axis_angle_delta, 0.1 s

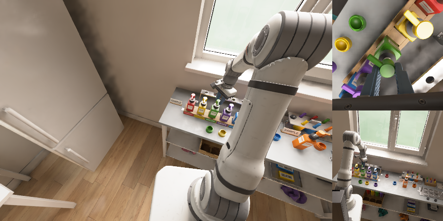R 558 -91 171, -1 1 -100, 86 51 0, 23. Base. Camera -2 159 750, 61 7 -79, 12 -99 0

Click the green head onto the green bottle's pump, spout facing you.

position: 0.0 0.0 -0.7; gripper: 0.0
base: 0.0 0.0 0.0
